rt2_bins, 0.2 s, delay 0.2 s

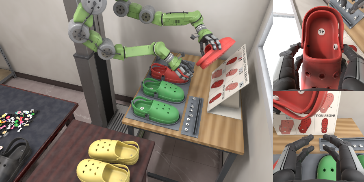R 559 -14 160, 82 0 -57, 1 -100 2, 25, tips 18 -20 147, 18 20 147, -18 21 147, -18 -21 147. L 660 79 284, 56 -67 -48, -30 38 -88, 111, tips 18 73 145, 18 -54 151, -18 -45 152, -18 62 149. Base. Camera 615 -1040 898, -28 70 -66, 94 35 -3

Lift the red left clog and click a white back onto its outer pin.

0 148 119 102 129 145 117 209 128 129 128 128 128 128 128 128 128 128 128 128 117 142 123 176 131 133 62 128 128 128 128 128 128 128 128 128 128 129 127 128 128 128
